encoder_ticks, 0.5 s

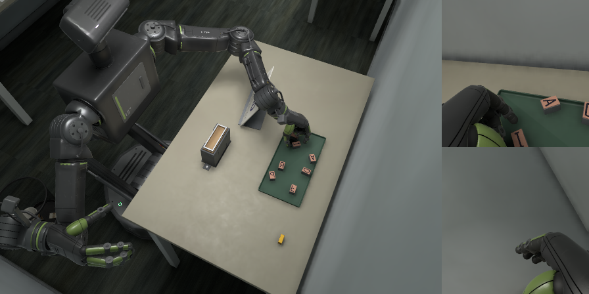R joints 33 49 47 114 -96 92 -116, 390 -414 367, 52 82 -24, 85 -49 17, 96, tips 15 -12 123, 21 106 124, 4 106 125, -13 107 122, -28 104 102. L joints 77 37 -78 90 41 -77 102, 631 179 36, 23 -28 -93, -77 -64 0, 29, tips 15 -16 125, 15 -77 125, 6 -44 74, -10 -40 66, -22 -40 60. Torso joints 278. Base. Camera 715 -511 1079, -26 45 -85, 89 46 -3
2425,2603,2582,3344,954,3095,729,96,15,-12,123,21,106,124,4,106,125,-13,107,122,-28,104,102,2921,2471,1157,3075,2511,1175,3213,29,15,-16,125,15,-77,125,6,-44,74,-10,-40,66,-22,-40,60,278,0,0,2048

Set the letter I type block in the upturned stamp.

2425,2602,2582,3344,954,3095,729,96,15,-12,123,21,106,124,4,106,125,-13,107,122,-28,104,102,2908,2472,1154,3075,2499,1183,3220,28,15,-20,125,15,-75,125,6,-44,74,-10,-39,66,-21,-40,59,278,0,0,2048
